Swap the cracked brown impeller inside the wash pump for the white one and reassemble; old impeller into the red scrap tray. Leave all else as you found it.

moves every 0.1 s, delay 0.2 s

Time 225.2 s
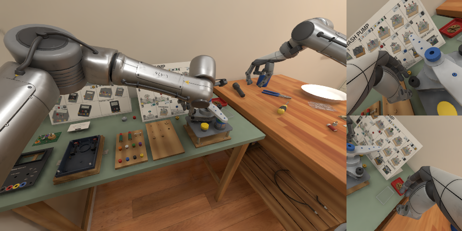C536 R596558395500600500439500579029t515528634i525573636m507573635r489543571e635535296 L517581371501600500530500405029t515472634i526427635m507427635r489457571e440515317

L531499507t500501500e534505500
L531500506i501507499
L517499515i500505499
L498498525i500501500m500507499
L484498517
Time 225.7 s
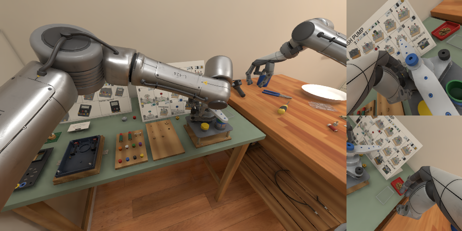C536 R596558395500600500439500579029t515528634i525573636m507573635r489543571e635535296 L528581371499600499530500405031t515472634i525427635m507422636r489457571e450515316

L477500499m500501500
L473499491i500499500m500499500
L470498492m500499500
L481499482t501494500e483493498
L499500470t501495500
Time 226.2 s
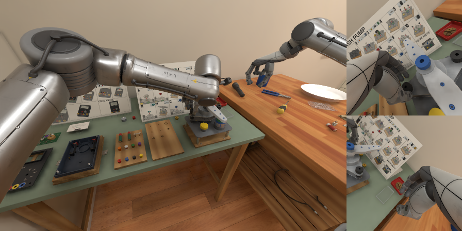C536 R595558395500600500439500579029t515528634i525573636m507573635r489543571e634535297 L519581375500600500530500404034t514477635i526427635m507427635r489457571e444516318

L516499480t500499500
L525499499
L531499507
L531499506i501507499
L517498515i500505499
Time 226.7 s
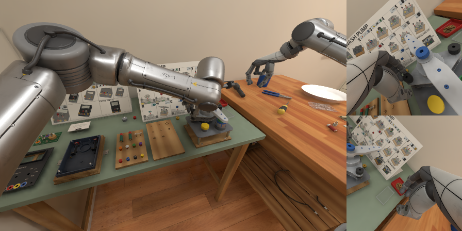C536 R596558395500600500439500579029t515528634i525573636m507573635r489543571e635535296 L523581369500600500530500405032t515472634i525421636m507426636r489457571e444514317

L498498525i500501500m500507498e508508502
L484498517e492503502
L477500499m500501500e480498501
L473499491i500499500e474496500
L471499494m500499500
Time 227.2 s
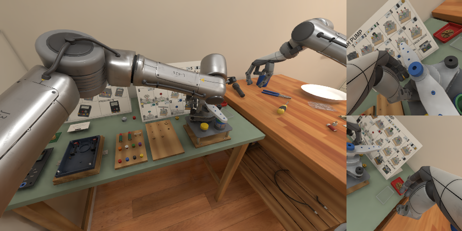C536 R596559395500600500439500579029t515528634i525573636m507573635r489543571e634535296 L525581377500600499529499404028t515472634i526427635m507427635r489457571e450517317

L487499495t501495499
L508500493t501494499
L517499492t500499500
L513499493
L505498496
